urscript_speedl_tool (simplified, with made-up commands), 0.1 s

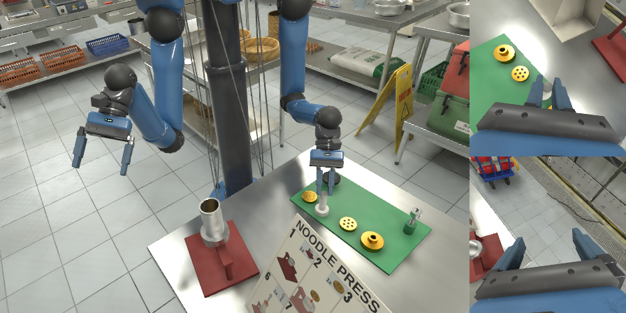R -356 444 535, -20 62 -76, -93 -35 -4, 94. L 209 678 632, -15 70 -70, -98 0 21, 20. Base. Camera 780, -6 63 77, 100 9 0

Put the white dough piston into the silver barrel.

right: speedl(in_tool([0.000, 0.000, 0.000, 0.00, 0.00, 0.00]), a=5)
right: rq_move(0)
left: speedl(in_tool([0.113, 0.034, -0.079, 0.00, 0.00, 0.00]), a=5)
left: rq_move(223)
set_base([0.000, 0.000, 0.00])
